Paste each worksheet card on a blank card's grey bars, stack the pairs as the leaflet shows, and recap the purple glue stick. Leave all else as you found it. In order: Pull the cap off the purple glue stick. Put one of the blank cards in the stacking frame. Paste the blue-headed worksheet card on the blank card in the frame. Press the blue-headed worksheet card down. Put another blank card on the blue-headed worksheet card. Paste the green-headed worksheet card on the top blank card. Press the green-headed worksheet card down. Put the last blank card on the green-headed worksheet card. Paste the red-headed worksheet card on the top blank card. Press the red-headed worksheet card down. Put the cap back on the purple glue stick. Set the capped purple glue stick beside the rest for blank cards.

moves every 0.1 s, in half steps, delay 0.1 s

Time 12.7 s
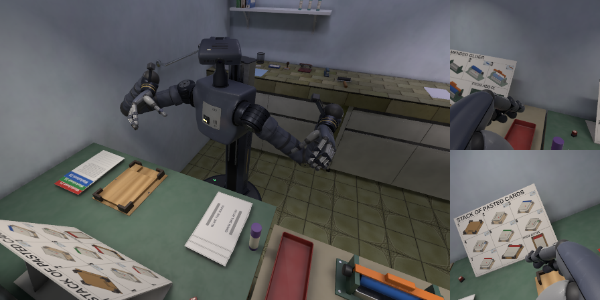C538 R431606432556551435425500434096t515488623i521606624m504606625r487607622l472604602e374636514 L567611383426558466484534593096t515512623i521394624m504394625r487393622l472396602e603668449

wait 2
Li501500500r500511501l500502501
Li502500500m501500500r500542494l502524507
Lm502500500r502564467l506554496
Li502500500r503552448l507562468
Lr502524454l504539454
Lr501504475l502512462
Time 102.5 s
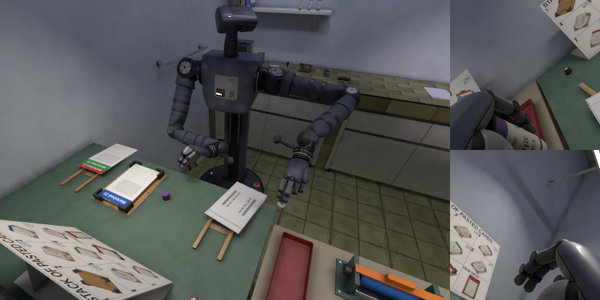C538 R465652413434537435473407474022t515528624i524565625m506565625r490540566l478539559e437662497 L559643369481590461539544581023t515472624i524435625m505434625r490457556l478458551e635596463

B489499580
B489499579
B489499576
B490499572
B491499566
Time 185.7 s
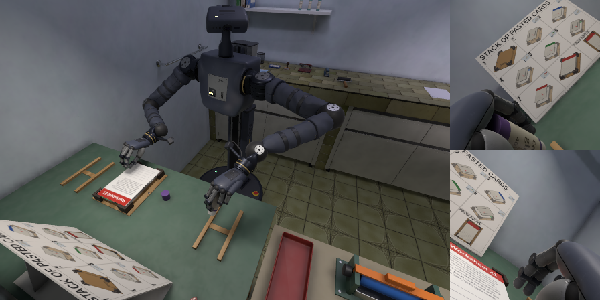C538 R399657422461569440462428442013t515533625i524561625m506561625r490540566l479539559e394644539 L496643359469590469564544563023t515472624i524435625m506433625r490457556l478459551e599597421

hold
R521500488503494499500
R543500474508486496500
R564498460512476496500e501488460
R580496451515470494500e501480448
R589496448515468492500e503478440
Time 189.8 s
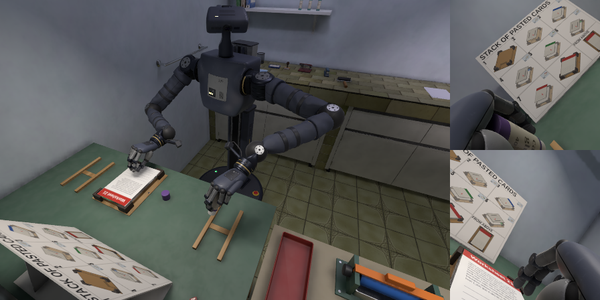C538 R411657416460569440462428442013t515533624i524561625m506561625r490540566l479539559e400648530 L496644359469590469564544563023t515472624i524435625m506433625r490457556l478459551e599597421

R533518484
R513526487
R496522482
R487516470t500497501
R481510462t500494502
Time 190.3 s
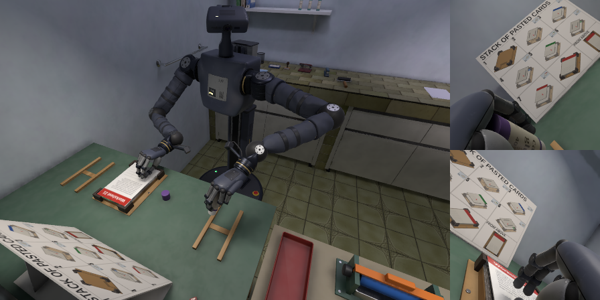C538 R419661410460569440462428442008t515538623i524561625m506561625r490540566l479539559e406651524 L496643359469590469564544563023t515472624i524435625m506433625r490457556l478459551e599597421

R479508457t500492503
R477508454t500490503e504486470
R477508456t500488503e504484470 Lt501489498i499506499m501505499
R479510457t500487503e508488471
R479510457t500486503e510490472
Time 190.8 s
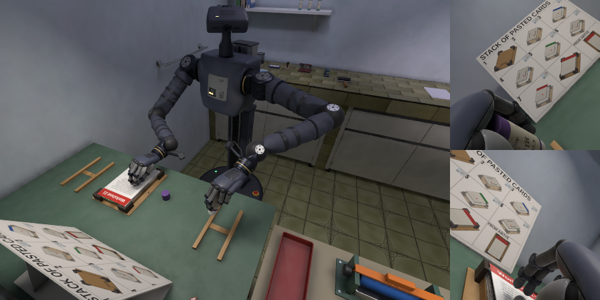C538 R414662399460569440462428442007t515539623i524561625m506561625r490540566l479539559e408648516 L496643359469590469564544563023t515472624i524435625m506433625r490457556l478459551e599597421

R478512459t501485504e510488472 Lt501491497i499505498m500504498
R479512463t501484504 Lt501493498i499503499m500503499
R487510477t500489502 Lt501494498i499502499m500502499r500501501l500500501
Rt500488502 Lt501492498m500503499r500501502
Lt501489498i499504499m500505499r500501501
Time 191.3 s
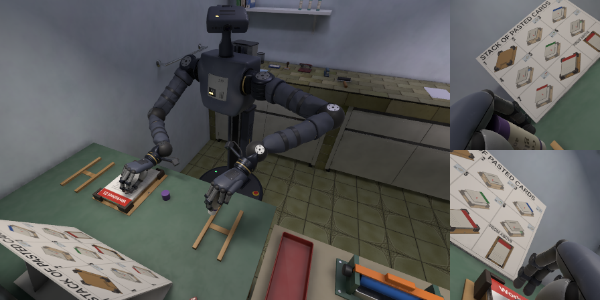C538 R410661390460569440462428442011t515535624i524561625m506561625r490540566l479539559e410645510 L496643359469590469564544563024t515473624i524435625m507433625r490457556l478459551e599597421

Rt500488502 Lt501487497i499506498m500506498
R492512499 Lt501486497i499507498m500507498r499499499l501500499
R476512509t500488502 Lt501488497
R454512518t500488502 Li499506499m500506498r500499499
R437512525t497488502 Lt501489497i499505499
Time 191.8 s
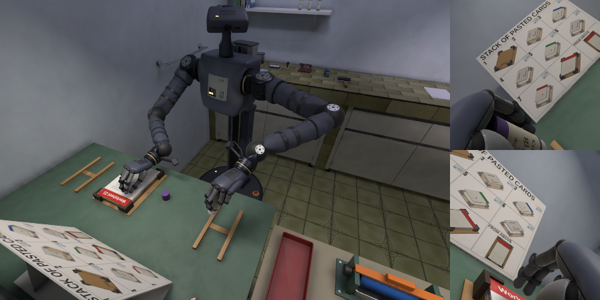C538 R409661391460569439462428442012t518534624i524561625m506561625r490540566l479539559e409645511 L496643359469590469564544563023t515472625i524435625m507433626r490457557l478459551e599597421

R428512531t495487502 Lt501490497m500505498r500500499
R427512534t493487502e461490540 Lt501491498i499504499m500504499
R434510539t492486502e462488542
R460510543t491486502e472498545
R490510549e481506544
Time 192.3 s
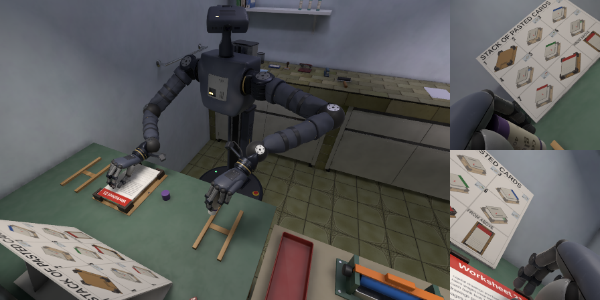C538 R393662398460569439462428442012t518534624i524561625m506561625r490540566l479539559e400643520 L496643359469590469564544563024t515472624i524434625m507433626r490457556l478459551e599597421

R509510554t493485502e487510544 Lt501491498
R517510554e490510543
R521510551e492508542 L500500500
R521510551t498484503e493508540
R519506551t499484503e493506540 Lt501492498
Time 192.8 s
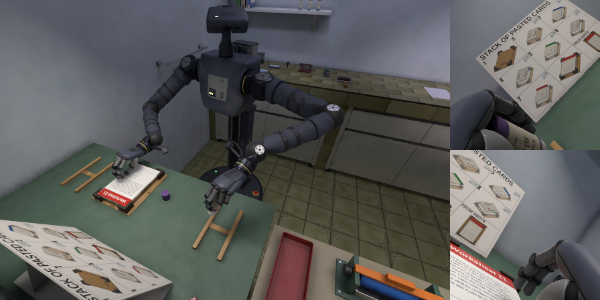C538 R395662411460569439462427443011t512534624i524561625m506561625r490540566l479539559e396645532 L496643359469590469564544563024t515472625i524434625m507433626r490457556l478459551e599597421

R519498549t500484503e492502535
R515470537t501484502e488490523
R516444522t501482501i500504500m500504500e485484506
R544442502t502485499i500512500m500513500e501494477
R578462487t502494498i500516500m500516500e523512451
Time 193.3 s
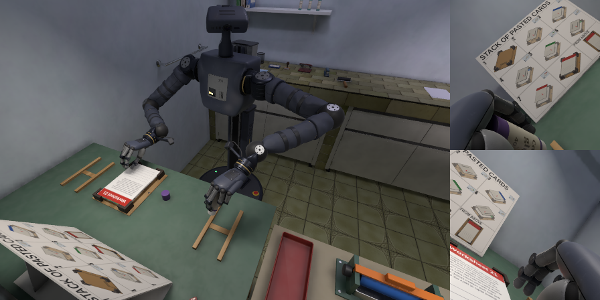C538 R400655422460569440462428442027t512519626i524561625m506561625r490540566l479539559e394644538 L496644359469590469564544563024t515472624i524434625m507433626r490457556l478459551e599597421

R601474477503498499500t502501498e539518435
R599476475504496499500e542516432
R586484470511490498500t501503500e533500435
R569494464521484494500e521486439
R546500463528480493500
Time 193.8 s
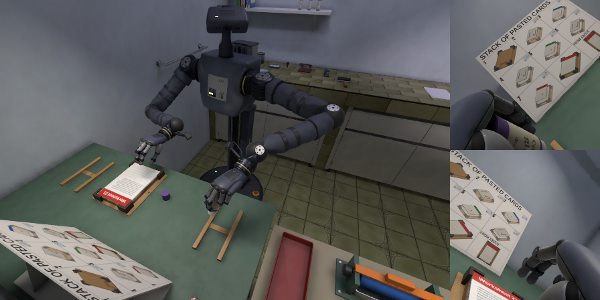C538 R424648416463572442463431438047t515516624i524577625m506577625r490540566l479539559e402646523 L496644359469590469564544563024t515472624i524434625m507433626r490457556l478459551e599597421

R529506465530478491500
R522508467529478491500
R519510468528478493500
R519510468528476493500
R522508467528476493500
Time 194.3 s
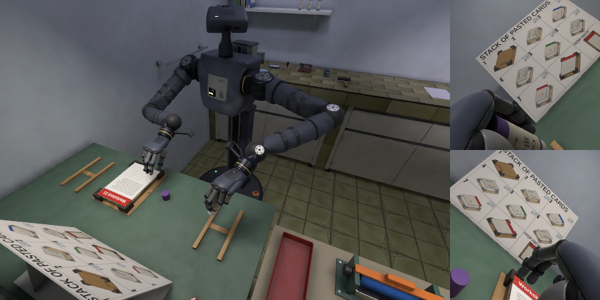C538 R433650407479588458473453416046t515516625i524577625m506577625r490540566l479539559e403639511 L496644359469590469564544563024t515472624i524434625m507433626r490457556l478459551e599597421

R522510467529478491500
R522510465529478491500
R520510465528478493500e514458454
R522510467528478493500
R521510469528478493500
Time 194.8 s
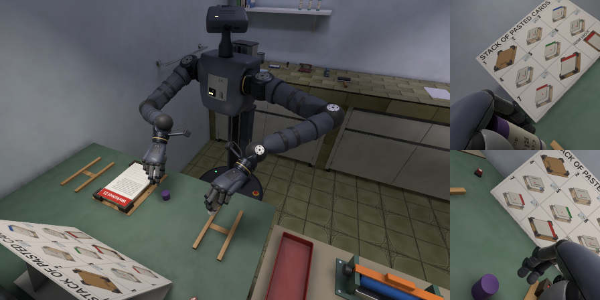C538 R440653398492598480490479403046t515516625i524577625m506577625r490540566l479539559e405629500 L496644359469590469564544563024t515472624i524434625m507433626r490457556l478459551e599597421

R518508470523480493500
R514506477519486494500
R511504485512490496500
R506502494505494497500
R501500498
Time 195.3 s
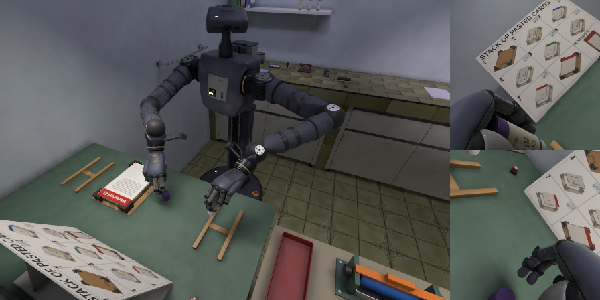C538 R444656392500600499506499400046t515516625i524577625m506577625r490540566l479539559e412622489 L496644359469590469564544563024t515472624i524434625m507433626r490457556l478459551e599597421

hold
hold
R502518501
R502536501 Lt500491498i500504499m499505498
R502544501
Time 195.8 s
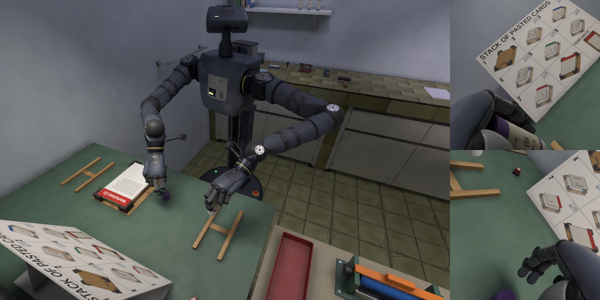C538 R445657391500600500507500400046t515516625i524577625m506577625r490540566l479539559e413622489 L496644359469590469564544563024t515472624i524434625m507433626r490457556l478459551e599597421

R500542500
R500536500
R499530502
R499520502
hold
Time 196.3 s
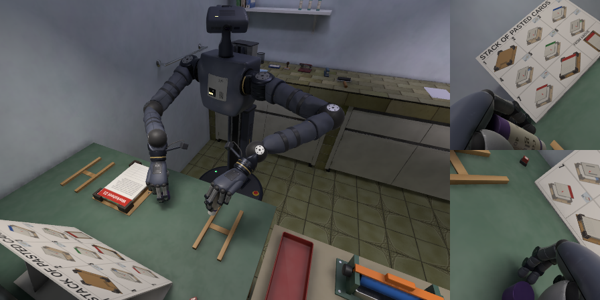C538 R445668391500600500507500400046t515516625i524577625m506577625r490540566l479539559e414627491 L496644359469590469564544563023t515472624i524435625m506433625r490457556l478459551e599597421

hold
Rt500505500i500496500m500496500
Rt500512500i500488500m500488500
Rt500512500m500488500
Rt500503499i500499500m500498499
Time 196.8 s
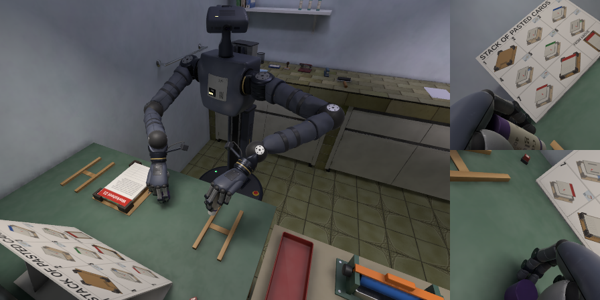C538 R445669391500600500506500400032t515523625i524570625m506570626r490540566l479539559e414628491 L496644359469590469564544563023t515472624i524435625m506433625r490457556l478459551e599597421

Rt501513497i499495499m500495498r500500498l500501499
Rt502525492i498490497m499490496r500500497l500500497
R500496500t502526491i498487496m499487495l501500497
R502476501i499487496r500500497l501501497
R502452501t502525491i499486496m500486495r500500497l501501497 L499498502
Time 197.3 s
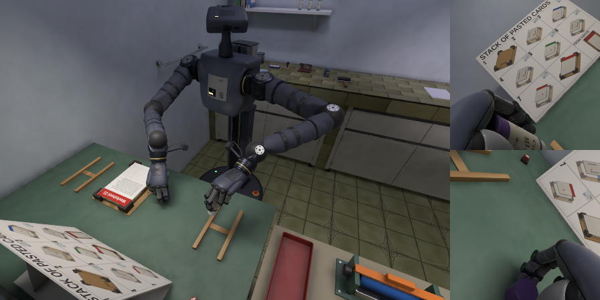C538 R445668391500600500506500400024t515529624i523568625m505568625r490540563l479539557e414627491 L496644359469590469564544563023t515472624i524435625m506433625r490457556l478459551e599597421

R497430501501502498500e485464493 L496496507506500502500
R496420505500506494500r500500497l500500498 L489492513515500507500
R491432514498512482500 L481488519522498510500
R487452519496518473500t502523492i498488497m500488496r500501497l500500498 L476486521528498512500
R484470522496520469500 L473486525531498515500
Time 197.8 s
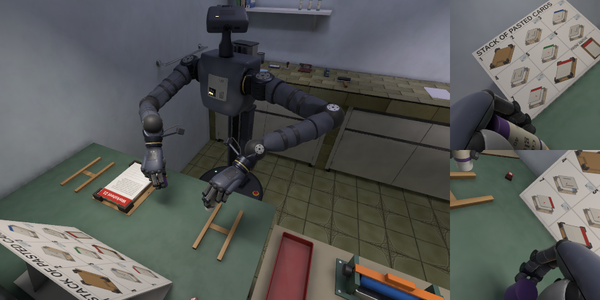C538 R444651393509600498500498400024t515529624i524567625m506567625r490540559l479540553e410621491 L493642363464591480561539569023t515472624i524435625m506433625r490457556l478459551e599596420

R484480522496520469500t501521493i498489497r500501498l500501498 L472486526533496515500
R486486523496522469500t501520494m500489496r500501498 L472484526533496513500
R486484523496522469500t501519494i498490497 L472484526533498513500
R484484522496520469500r500501499l500501499 L474488527533498515500
R486484523496520467500t501518494m500490496r499502499 L473488529533496515500
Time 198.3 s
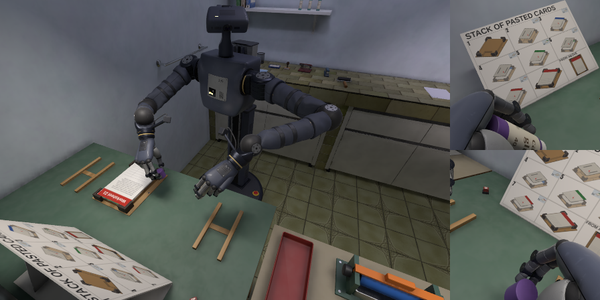C538 R441645399536593489479496402024t515528624i523567625m506567625r490542556l478541551e404628499 L485638371452588507555523580023t515472624i524435625m506433625r490457556l478459551e596596418

R485484525496522467500l500501500 L471488528533496513500e489494490
R485484525496522469500 L472488526533496513500
R486486523496520469500t501521493m499489496 L472486526533496515500
R488486523496520469500t501523493i499489497 L473488529535498516500
R488486523496522469500t502523492m500488496e493526538 L474488527533498515500
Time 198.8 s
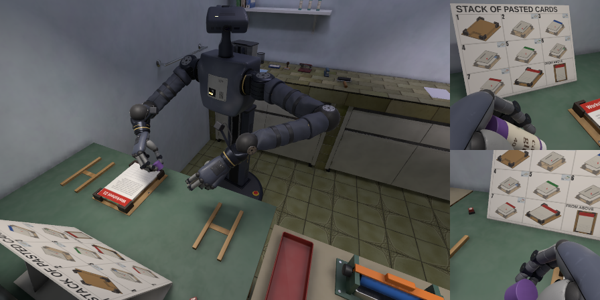C538 R438640405558578476460501408024t515528624i523567625m506567625r489543556l478542551e401636509 L477634379440574531550504587023t515472624i524435625m506433625r490457556l478459551e593596416

R488486523496522469500 L474490527533496515500
R487486525496520469500 L471488528533496515500
R487486525496520469500 L471490528533498513500
R488486523496522469500t502521493 L473490529533498513500
R490488522496522469500 L473490529533496515500
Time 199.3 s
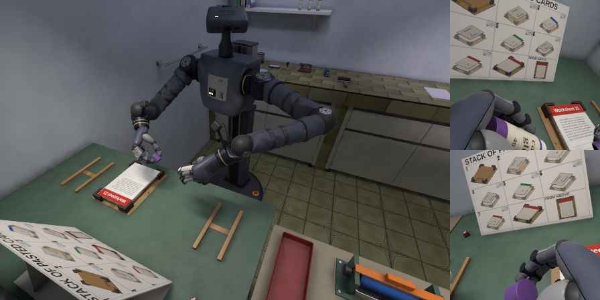C538 R435635411571557459444512418024t515528624i524567625m507567625r489543556l478542551e401644520 L469631387431553549548483586023t515472624i524435625m506433625r490457556l478459551e590597414

R490486524496520469500 L473490531533496515500
R490486524496520469500t501520494i498490498m499489496 L471490530533498515500
R490486524496522469500 L471490530533498515500
R490488524494522468500t501519494 L471490528533496515500
R490486522494520468500i499491497m500490496 L473490531533496513500
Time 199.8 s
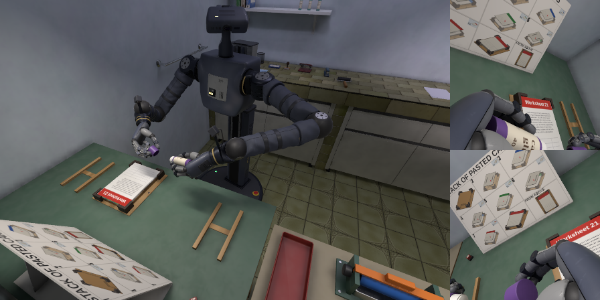C538 R432631416575533442434526430024t515528624i523567625m506567625r489543556l478542551e405652528 L461627396423525559550464579023t515472624i524435625m506433625r490457556l478459551e587600412

R492486523496520469500t502518494 L470492532533498513500e485510493
R492486523496522469500t501518495 L459492539527498513500
R492488523496522469500 L451494545522498510500
R492488523495520471500t502521494i499490498m499489496 L452494541513500506500
R496488518496518473500t502522493 L463498530
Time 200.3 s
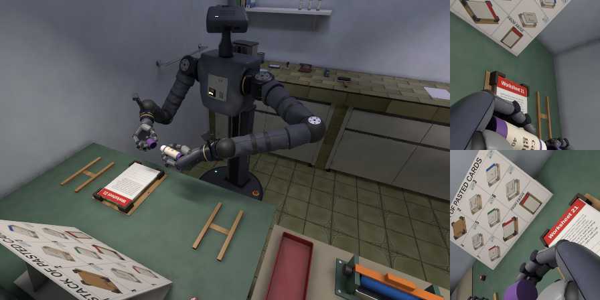C538 R430626422568509427431543442024t515528624i524567625m506567625r489543556l478542551e413661535 L450624406421501561553450569023t515472624i524435625m506433625r490457556l478459551e581603410

R513490500498512482500 L480500516
R526494486499506491500t502521493
R522498486t501519494i498491497m500490496
hold
R499500502t501518494
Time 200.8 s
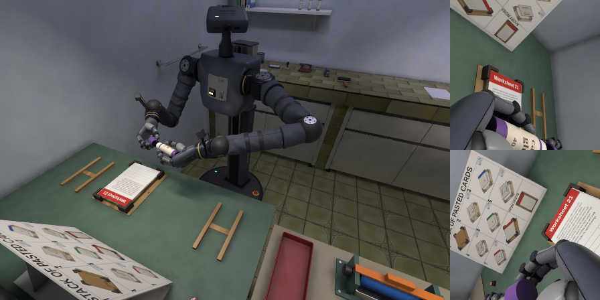C538 R433624421562500422432550446024t515528624i524567625m506567625r489543556l478542551e422665534 L447624409421500561553450569023t515472624i524435625m506433625r490457556l478459551e576602408

hold
Rt501520494
Rt502521493i499490497m500489496
Rt502522493
L502500501
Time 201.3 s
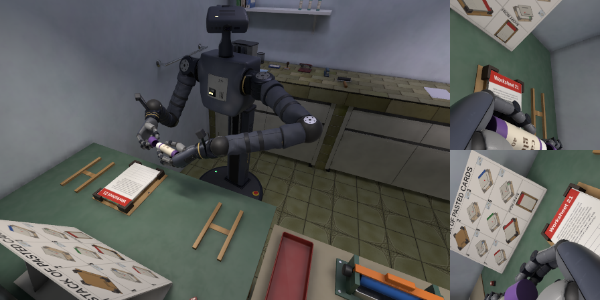C538 R433624421562500422432550446024t515528624i524567625m506567625r489543556l478542551e422665534 L447624409421500561553450569023t515472624i524435625m506433625r490457556l478459551e576602408

hold
L500500500
hold
hold
R510500495499502497500e498500499
R518500491499504497500e501500496
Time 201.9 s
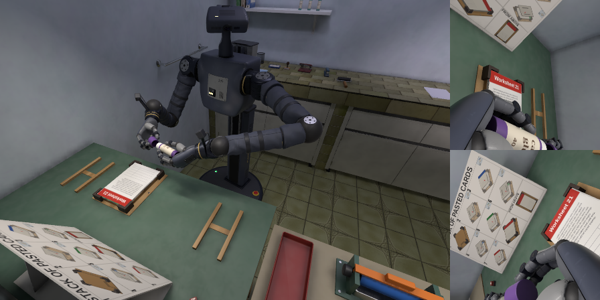C538 R433624421562500422432550446024t515528624i524567625m506567625r489543556l478542551e422665534 L447624409421500561553450569023t515472624i524435625m506433625r490457556l478459551e577602408

R520498490498504499500e502500494
R518498491498502499500e502500494
R515500492499502497500e504500495
R511500493
R508500494500500500500 Li499505499m501505498
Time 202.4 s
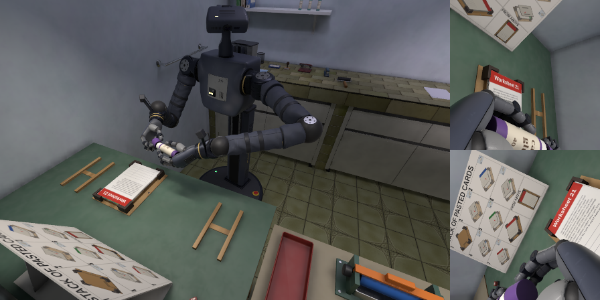C538 R437624419560498420432551447024t515528624i524567625m506567625r489543556l478542551e422665532 L447624409421500561553450569023t515472624i524435625m506433625r490457556l478459551e577602408

R506500496e489494496
R501500496e485494499
R497500495500498500500
R496500492500486500500
R494500492500474500500
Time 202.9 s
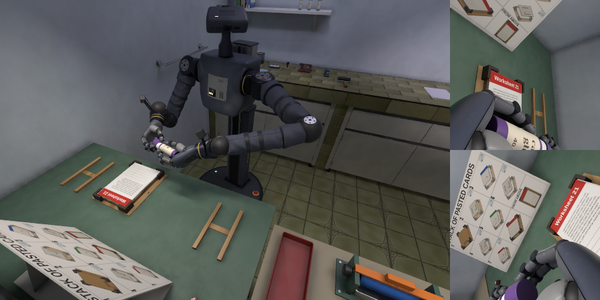C538 R438624417562498421433550446024t515528624i524567625m506567625r489543556l478542551e420664531 L447624409421500561553450569023t515472624i524435625m507433625r490457556l478459551e577602408

R492500491500468500500 L500500500
R494500494500468500500
R499498497500480500500
R503498499
R504500499 Lt502492499i499504499m500504499
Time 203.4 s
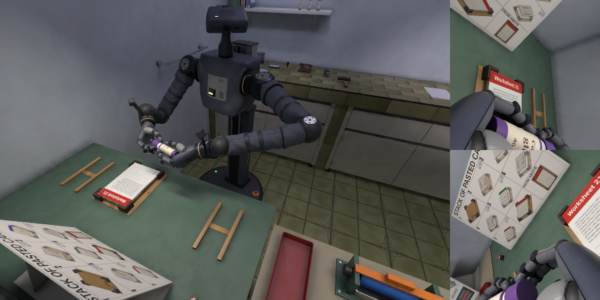C538 R438624416578498437447550432024t515528624i524567625m506567625r489543556l478542551e409657531 L447624409421500561553450569023t515472624i524435625m507433625r490457556l478459551e577602408

hold
hold
Lt501492498i499503499r500500501l500500501
R502500501t502526491i498488497m500487495 Lt501494498i499502499m500503499
R510498495t502529489i498486496m500486494 Lt500495499i499501500m500502499r500501502l500501502
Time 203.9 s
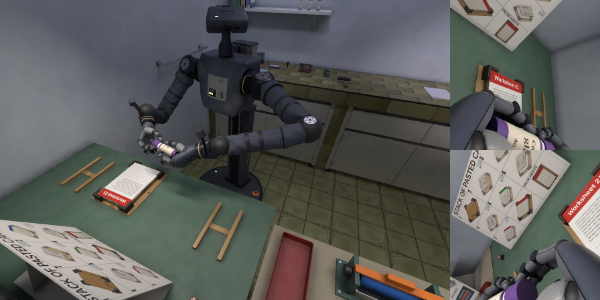C538 R438624416578498437446550432024t515528624i524567625m506567625r489543556l478542551e409657531 L447624409421500561553450569024t515472625i524435625m507433626r490457556l478459551e577602408

R519498487t502530489m500485494 Lr500501503l501501503
R522500484 Lt501491498i499503499m500504498l501501502
R522500486 Lt501490498i500504499r500500499l501500500
R516500491 Ll500499498
L496498507500500500500t501489497i500505499m500505499
